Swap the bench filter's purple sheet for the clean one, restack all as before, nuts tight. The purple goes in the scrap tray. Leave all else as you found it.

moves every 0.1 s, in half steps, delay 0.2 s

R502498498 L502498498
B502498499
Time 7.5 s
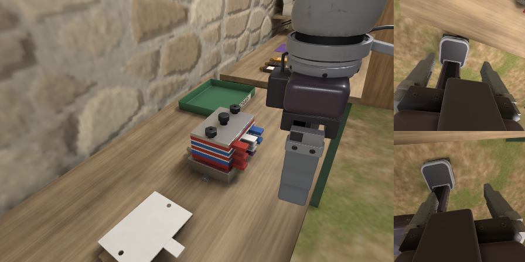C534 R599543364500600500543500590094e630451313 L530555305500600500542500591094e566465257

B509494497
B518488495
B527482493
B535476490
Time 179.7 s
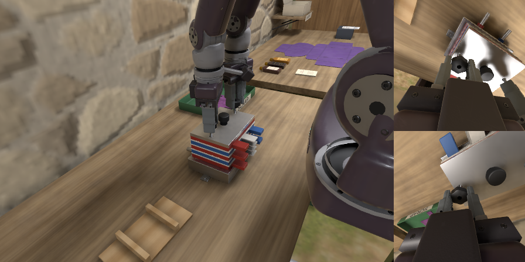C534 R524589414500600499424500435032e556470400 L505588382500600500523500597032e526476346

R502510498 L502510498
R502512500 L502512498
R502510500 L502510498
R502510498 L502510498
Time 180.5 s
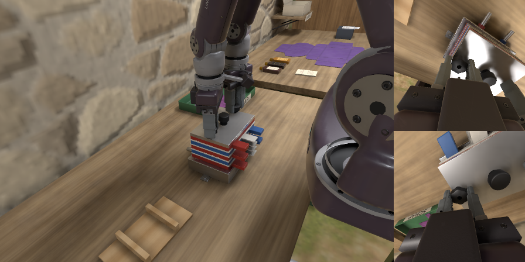C534 R524592413500600500424500434032e553473401 L505592383500600500523500597032e525478348

hold
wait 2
R502498500500506500500 L502498498500508500500
R502498500502544500500 L502498498500546500500
R502498500502588500500 L502498498500588500500
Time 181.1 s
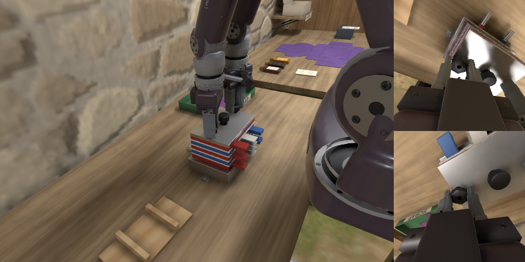C534 R524592413500600500424500435032e554473401 L505592383500600500524500597032e525478348

R502498500502610500500 L502498498500608500500
R502498500502614500500 L502498500500612500500
R502498500502614500500 L502498500500614500500
R500498500502614498500 L502498500502616498500
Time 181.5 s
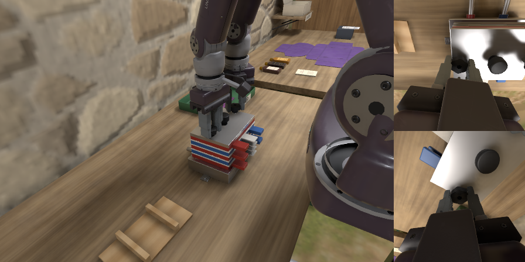C534 R524592413500600500400500492032e554473401 L505592382500600500576500565032e525478348

R500498500500614498500 L502498500500616498500
R500498500500614500500 L504498500500614498500
R500498500500614500500 L504498500500614498500
R498498500500614500500 L504498500500614498500
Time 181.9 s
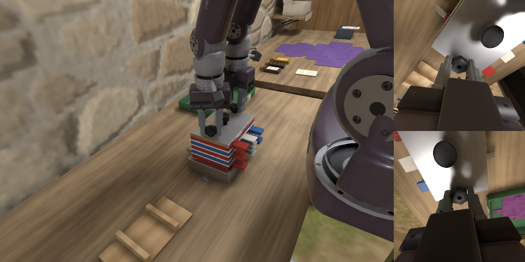C534 R524592413500600500428500569032e554473401 L505592382500600500599500486032e525478348

R498498500500614500500 L504498500500614498500
R498498500502614500500 L506498499500614498500
R498498502502614500500 L506498499500614498500
R498498502500614500500 L506498499500614498500
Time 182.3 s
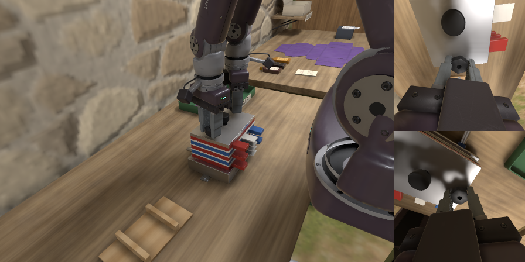C534 R524592413500600500502500600032e554473401 L504592382499600500557501418032e525478348

R498498502502614500500 L506498497500614498500
R498498502502598500512 L506498497498600498512
R498498504502520502500 L506498497498522498500
R502500502500438500500 L506498497500438498500
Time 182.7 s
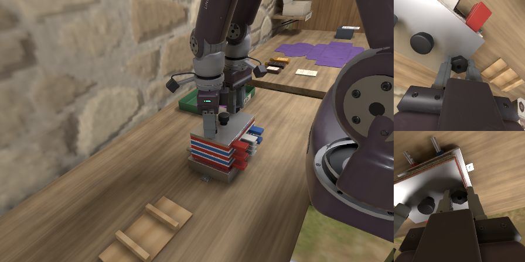C534 R524592413500600499575500566033e554473401 L504592383499600501478501402032e525478348

R502498498500396500500 L502498498500394500500
R502498498500386500500 L502500498500386500500
R502498498500384500500 L502500498500386500500
R502498498500386500500 L502498498500386500500
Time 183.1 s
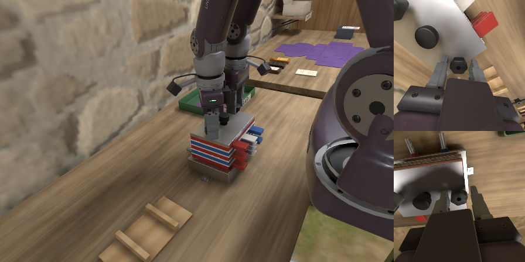C534 R524592414500600500541500591044e554473401 L505592383500600500520500402044e525478348

R500498498500386500500 L500498500500386500500
R500498498500386500500 L500498500500386500500
R502498500498386500500 L502498498498386500500
R502498500498386500500 L502498498498386500500
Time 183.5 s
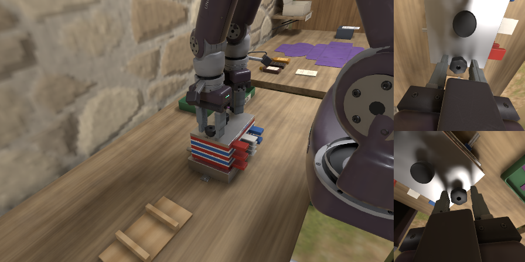C534 R524592413500600500459500591044e554473401 L505592383500600500586500449044e525478348

R502500498500386502500 L502500498500384500500
R502500498500386502500 L502500498500386502500
R502498498500386500500 L502498498500386502500
R502498498500388500500 L502498500500386500500
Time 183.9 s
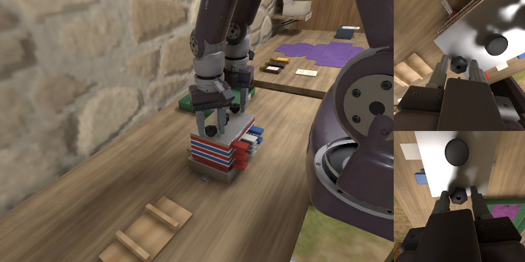C534 R524593413500600500405500531044e554474401 L505592382500600500595500531044e525478348

R502498498498386500500 L500498500500386500500
R502498500498400500460 L500498498500402500460
R502498500500478500460 L502498498500480500460
R502500498502564500468 L502498498500562500465
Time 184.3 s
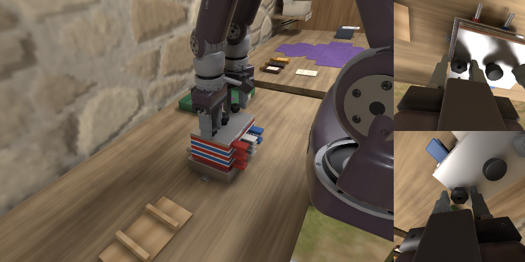C534 R524592413500600500413500451043e554474401 L505592383500600500542500591044e525478348

R502500498502606500500 L502498498500606500500
R502500498502616500500 L502498498500616500500
R502500498502616500500e492498503 L502498498500616498500e500500498
R502500498502616500500 L504500498500614498500
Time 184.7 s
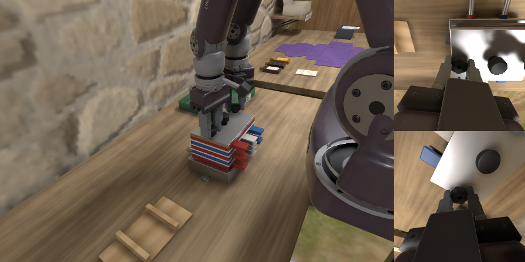C534 R524592414500600500400500491032e554474401 L505592382500600500576500565032e525478348

R500500498500616500500 L504500500500614498500
R500500498500616500500 L504500500500616498500
R498500498500614500500 L504500500500614498500
R498500500500614500500 L504500500500614498500
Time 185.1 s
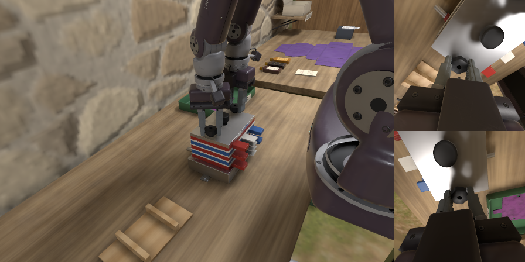C534 R524592413500600500427500568031e554473401 L505592382499600500599501487032e525478348

R498500500500616500500 L504500498500616498500
R498500500502616500500 L504500498500614498500
R498500500502614500500 L506500497500614498500
R498500502500614500500 L506500497498614498500
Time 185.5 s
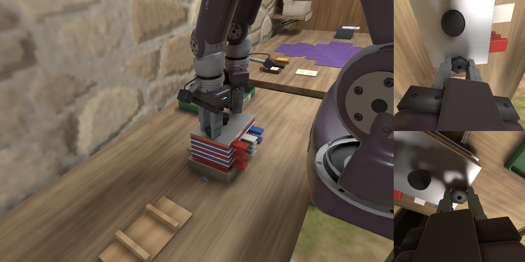C534 R525592413500600500502500600031e554473401 L505592383499600500557501418032e525478348

R498500502502614500500 L506500497498614498500
R498500504502600500513 L506500497498600498512
R498500504502524502500 L506500497498524498500
R500500502500440502500 L502498500500438498500
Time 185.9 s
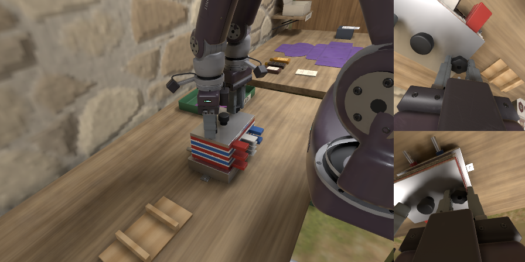C534 R524593413501600500574500567031e554473401 L505592383499600501478500402032e525478348

R500498498500394500500 L500496498500394500500
R500496498500386500500 L502498498500386500500
R502498498500386500500 L502498498500384500500
R502498500500386500500 L502498498498386500500
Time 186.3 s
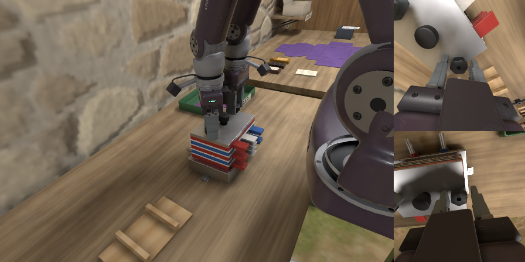C534 R524593414500600500540500592044e554473401 L505592382500600500520500402044e525478348

R502498500500386500500 L502498500498386500500
R502498498500386500500 L502498500500386502500
R502498498498386500500 L502498498500386502500
R502498498498386500500 L502498498500386500500
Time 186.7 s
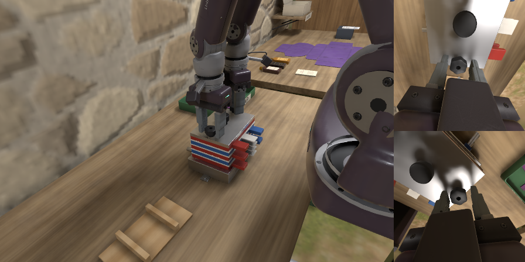C534 R524593414500600500459500591044e554473401 L505592383500600500586500450044e525478348

R500498498500386502500 L500500498500386500500
R500500498500386502500 L500500500500386500500
R502500500500386500500 L502498500500386500500
R502498500500386500500 L502498498500386500500
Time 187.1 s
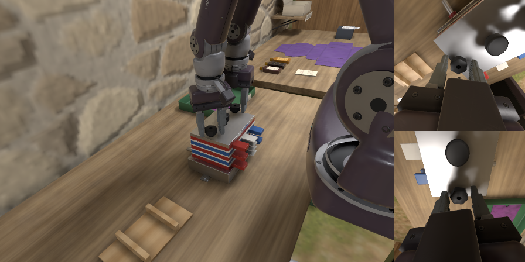C534 R524592413500600500405500531044e554473401 L505592382500600500595500530044e525478348

R502498498498386500500 L502498498500386500500
R502498498498402500460 L502498498500402500460
R502498498500478500460 L502498498500478500460
R502498500502562500460 L502500498500562500469
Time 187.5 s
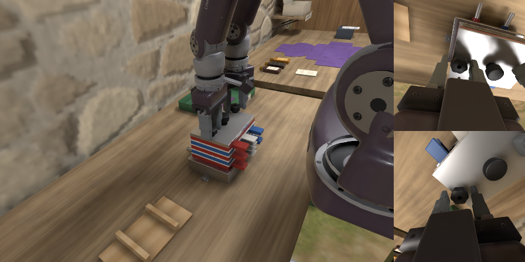C534 R524593413500600500413500451044e554474401 L505592382500600500542500591041e525478348

R502498500502606500490 L502500498500606500500
R502498500502616500490 L502500498500616500500
R502498498502614500490 L502500500500614500500
R500500498502614500500 L502500500500614500500
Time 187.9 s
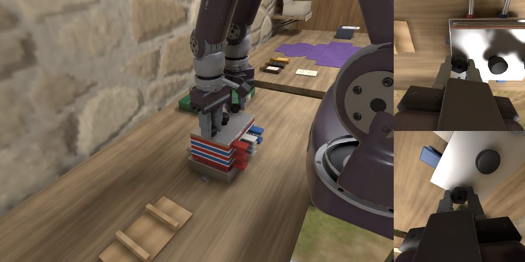C534 R524593413500600499400500492031e554474401 L505592382500600500576500565031e525478348

R500500498502614498500 L502500500500614498500
R500500498502614498500 L504500500500614498500
R500500500500614498500 L504500500500614498500
R498500500500614500500 L504500500500614498500
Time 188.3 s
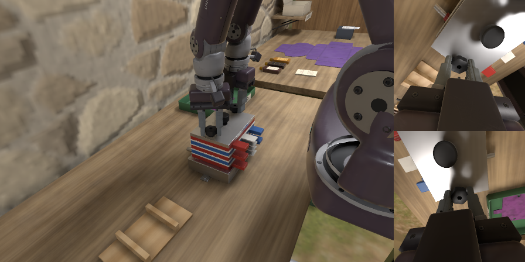C534 R524593413500600500427500569031e554474401 L505592382500600500599500487031e525478348

R498500500500614500500 L504500500500614498500
R498500500500614500500 L506500499500614498500
R498500502500614500500 L506500499500616498500
R498500502502612500500 L506500499500614498500
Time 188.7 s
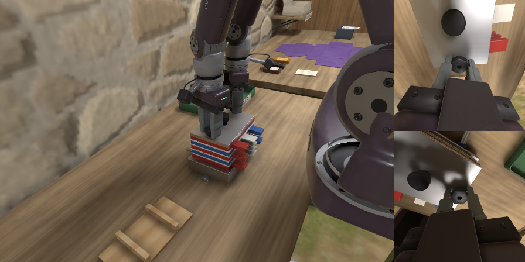C534 R524593413500600500502500600031e554474401 L504592382499600500557501418031e525478348

R498500502502614500500 L506500497500614498500
R498500502502606500500 L506500497498606498500
R498500504502568500500 L506500497498568498500
L506500495498526498500
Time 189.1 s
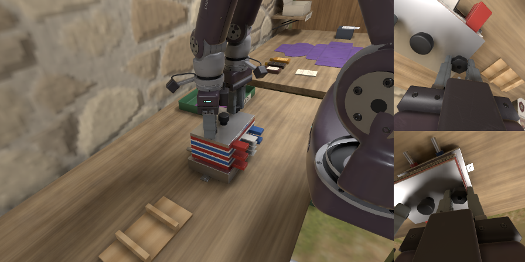C534 R524593413500600500575500566031e554474401 L504592383499600501477500403031e525478348

hold
hold
R502498500500500500500 L502498500500500500500
hold
hold
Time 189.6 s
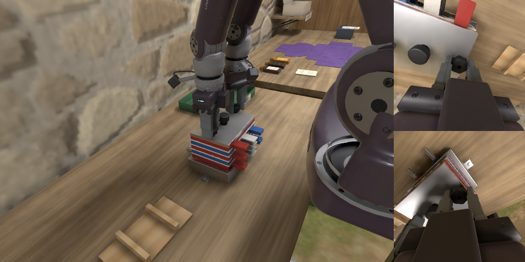C534 R524593413500600499587500549031e554474401 L504592383499600501458500409031e525478348

hold
R502498500500500500500
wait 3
R502498500500492500513 L502498498500492500513
R500498502502452500500 L504498498498452498500
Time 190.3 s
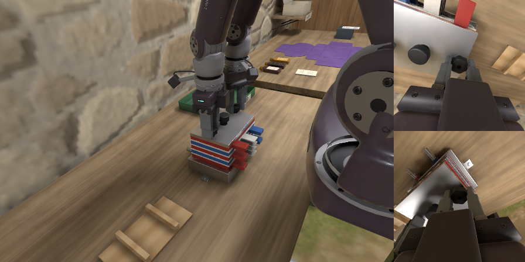C534 R524593413500600499587500549031e554474401 L504592383499600501458500409031e525478348

R500498504500410500500 L506500495498410498500
R500500502500390500500 L504500498500390500500
R500500500500386500500 L504500498500386500500
R502498498500386500500 L502498498500386500500
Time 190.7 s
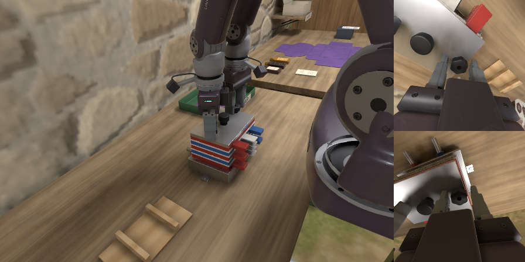C534 R524593414500600500558500581044e554474401 L505592382500600500500500400044e525478348

R502498498500386500500 L502498498500386500500
R502498498500386500500 L502498498500386500500
R502498498498386500500 L502500498498386500500
R502498498498386500500 L500500500498386500500
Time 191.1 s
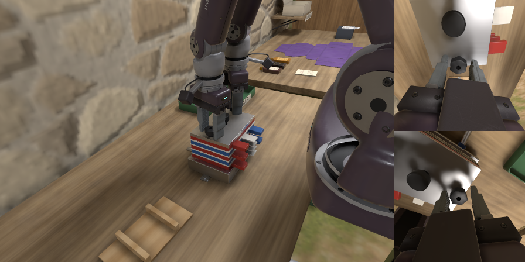C534 R524593414500600500479500598044e554474401 L505592382500600500574500433044e525478348

R500498500500386500500 L502498500500386500500
R500498498500386502500 L502498498500386502500
R502498498500386502500 L502498498500388502500
R502498498500388500500 L502498498500388500500
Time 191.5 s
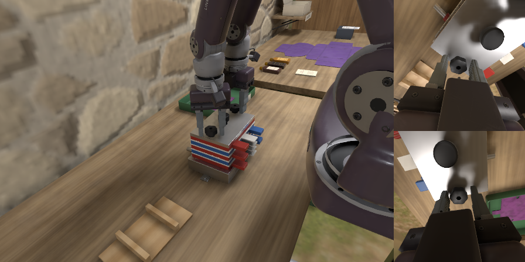C534 R524593414500600500413500549044e554474401 L505592383500600500599500510044e525478349

R502498500500388500500 L502498498500386500500
R500500500498386500500 L500498498500386500500
R502500498498400500460 L500498500500400500460
R502498498500478500460 L502500500500478500460
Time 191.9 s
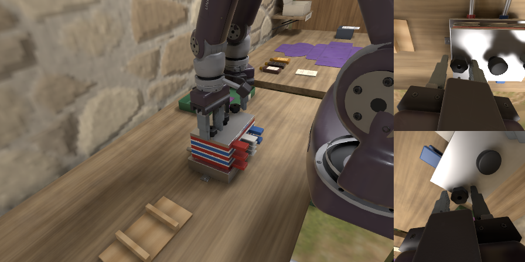C534 R524593414500600500405500470044e554474401 L505592382500600500560500580044e525478348

R502498498502562500460 L502500498500562500460
R502498500502606500490 L502500498500606500490
R502498500502616500490 L502500498500616500490
R502498500502616500490 L504500498500616498490
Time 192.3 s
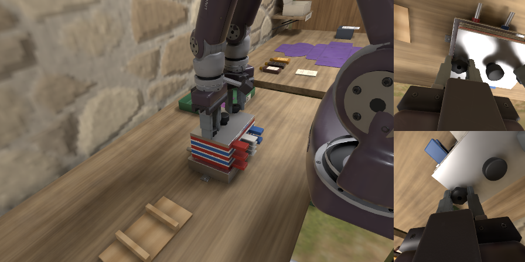C534 R524593413500600500404500471032e554474401 L505592383500600500561500580032e525478349

R500498500502614500500 L504500498500614498500
R500498500502612498500 L504500498500614498500
R500498500502614498500 L504500498500614498500
R500498500502614500500 L504500498500614498500
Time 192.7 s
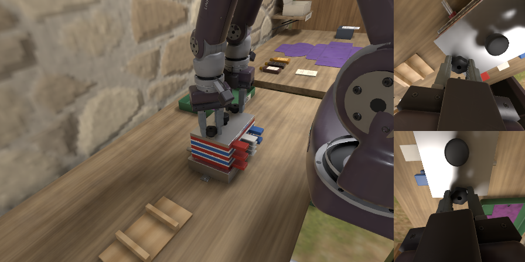C534 R524593413500600500414500552032e555474401 L505592382500600500600500508032e525478349

R498498500500614500500 L504500498500616498500
R498498500500614500500 L504500498500614498500
R498498500502614500500 L504500498500614498500
R498498502502614500500 L504500498500614498500
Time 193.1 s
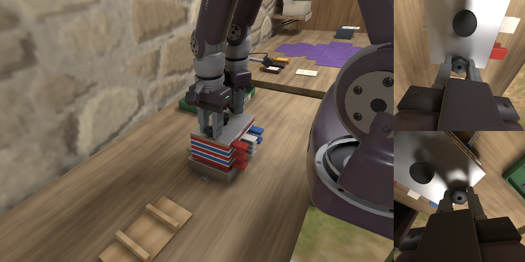C534 R524593413500600500481500598032e554474401 L505592383499600500572501431032e525478349

R498498502502616500500 L504500498498614498500
R498498502502616500500 L506500497498614498500
R498498502502600500512 L506500497498600498512
R498498504502520502500 L506500497498522498500
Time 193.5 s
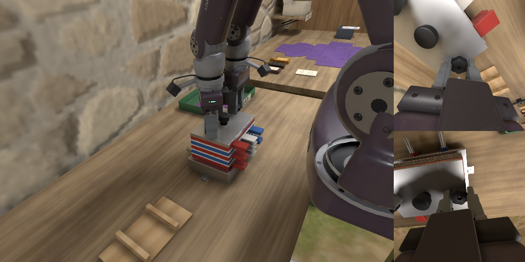C534 R524593413501600499560500580032e554474401 L505592383499600501498501400032e525478349

R498498504502436502500 L504500498498438498500
R502498500500394500500 L502498498500396500500
R502498498500386500500 L500498498500386500500
R502498498500386500500 L502498498500384500500
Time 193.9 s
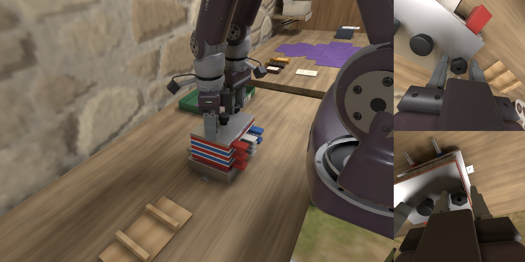C534 R524593414500600500559500581044e554474401 L505593383500600500499500400044e525478349

R502498498500386500500 L502498498498386500500
R502498498500386500500 L502498500498386502500
R502498498500386500500 L500498500500386502500
R502500498500386500500 L502498498500386500500
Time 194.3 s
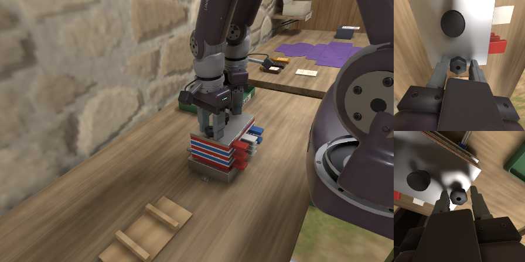C534 R524593414500600500479500598044e555474401 L505593382500600500574499433044e524478349

R502500498500386500500 L502498498500386500500
R502498498498386500500 L502498498500386500500
R502498500498386500500 L502498498500386500500
R502498500500388502500 L502498498500386500500
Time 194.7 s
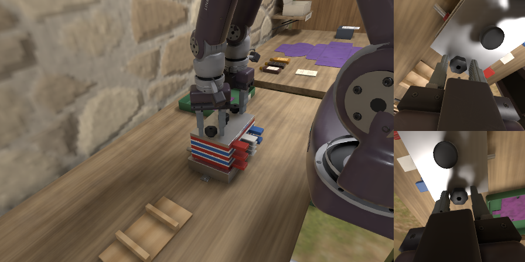C534 R524593413500600500413500550044e554474400 L505593382500600500600500510044e525478349

R502498498500388502500 L500500500500386500500
R502498498500386500500 L500500500500386500500
R500498498500400500460 L502498498500402500460
R500498498500478500460 L502498498500480500460
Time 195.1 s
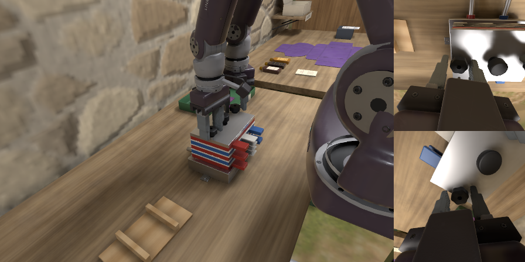C534 R524593413500600500405500469044e555474401 L505593383500600500559499581044e524478349

R502498498500564500460 L502498498500562500469
R502498500500606500490 L502498498500604500500
R502498500500614500490 L502498498500614500500
R502498498502614500490 L502498498500616500500
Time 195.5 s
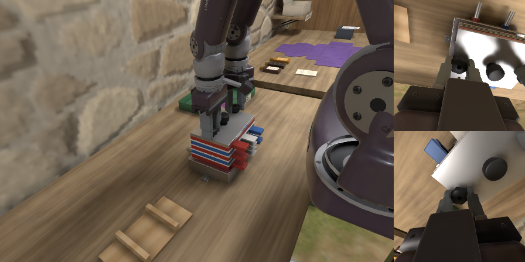C534 R524593413500600500404500471031e555474400 L505593382500600500561500580031e524478349

R500498498502616500500 L502498500500616500500
R500498498502614500500 L504498500500614500500
R500498498500614500500 L504498500500614500500
R500498500500614500500 L504498500500614498500
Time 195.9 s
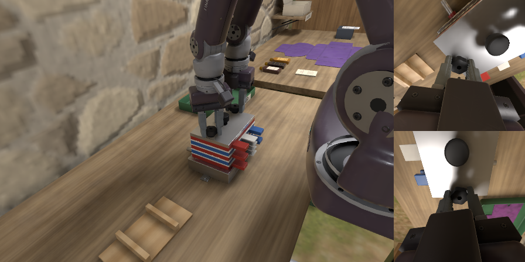C534 R524593413500600500415500552031e555474400 L505593382500600500600500507031e524478349

R498498500500614500500 L504498500500614498500
R498498500500614500500 L504498500500614498500
R498498500500614500500e490498503 L504498498500616498500e498500498
R498498500502614500500 L506498497500614498500
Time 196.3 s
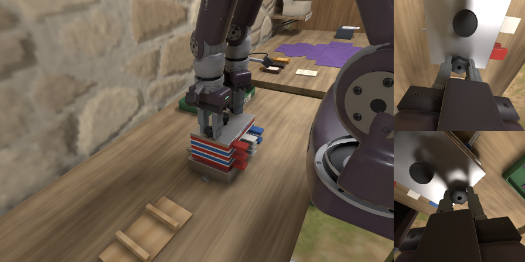C534 R524593413500600500481500598031e555474400 L505593382499600500573500431031e524478349

R498498502502614500500 L506498497500614498500
R498498502502614500500 L506498497500614498500
R498498502502606502500 L506498497500606498500
R498498504502568502500 L506498497498568498500
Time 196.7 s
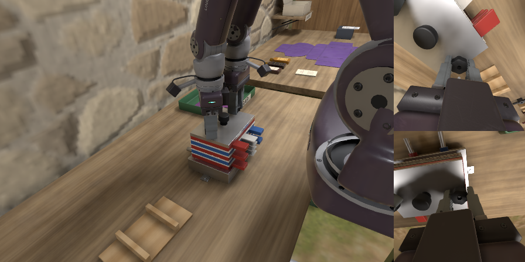C534 R524593413501600499560500580031e554474401 L504593383499600500497500400031e525478349

R498498504502526502500 L506498497498526498500
hold
hold
R502498500500500500500 L502498500500500500500
